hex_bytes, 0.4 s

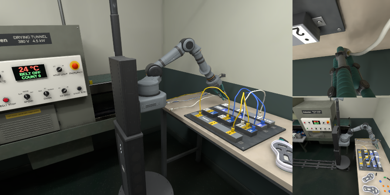R 604 466 1212, 60 80 7, -65 44 62, 16. Base. Camera 1385, -2 34 94, 100 5 0

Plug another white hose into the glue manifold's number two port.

8C76F776E43E8A692CFF3800800800
